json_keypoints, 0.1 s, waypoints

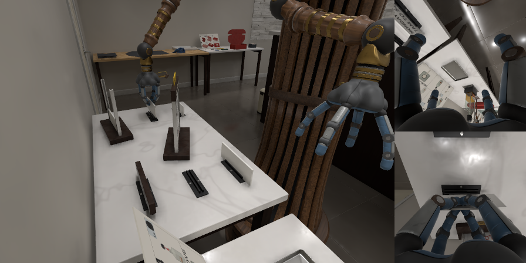R 320 -732 94, 1 -1 -100, 94 35 0, 5, tips 0 -11 178, 11 -2 176, -2 13 177, -12 3 178. L 389 206 209, 25 -3 -97, -94 22 -25, 195, tips 0 110 179, 110 0 179, 0 -110 179, -110 0 179. Base. Camera 1022 234 519, -67 -58 -47, -65 76 0
{"right": {"points": [319.4, -731.3, 213.5, 308.4, -736.7, 93.5, 331.6, -728.1, 93.6], "thumb": [0.0, -11.3, 177.7], "index": [10.7, -1.6, 176.3], "middle": [-1.8, 13.0, 177.2], "ring": [-12.4, 2.9, 177.8]}, "left": {"points": [358.8, 210.0, 325.1, 287.8, 230.0, 181.7, 490.7, 182.9, 236.4], "thumb": [0.0, 109.8, 178.8], "index": [109.8, 0.0, 178.8], "middle": [0.0, -109.8, 178.8], "ring": [-109.8, 0.0, 178.8]}, "base": [0.0, 0.0, 0.000]}

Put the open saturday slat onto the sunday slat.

{"right": {"points": [335.8, -710.1, 297.6, 338.8, -735.5, 179.9, 357.3, -728.0, 180.5], "thumb": [0.0, 13.8, 159.3], "index": [-20.4, 1.6, 152.2], "middle": [-0.1, -22.1, 149.0], "ring": [23.6, -3.1, 148.8]}, "left": {"points": [358.3, 210.2, 325.2, 287.3, 228.7, 181.6, 490.5, 183.5, 236.9], "index": [109.9, 0.0, 178.8]}, "base": [-0.4, 0.6, 0.001]}
